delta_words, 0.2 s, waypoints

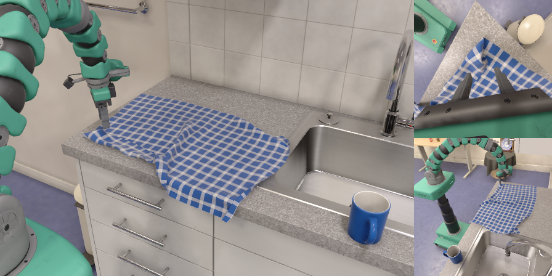R -323 649 1198, 1 100 3, -36 -2 93, 50. Camera 713, 0 51 86, 100 1 0

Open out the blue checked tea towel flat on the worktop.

R left 3 down 2 near 2 tipnear 1 cw 1
